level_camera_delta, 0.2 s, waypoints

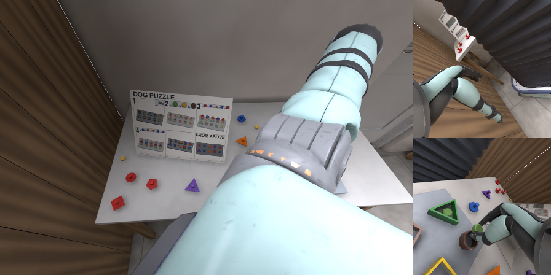R 214 631 357, -1 100 0, -96 -1 -27, 8, tips 15 25 104, 13 54 105, 5 37 53. L -241 660 -310, 0 100 0, 5 0 -100, 81, tips 13 10 103, 18 -89 104, 3 -90 105. Base. Head -55 52. Camera 1474, 2 80 60, 100 -2 0

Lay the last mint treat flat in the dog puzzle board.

R554500507500495500492t501523491i504479491m500500500 B500500500
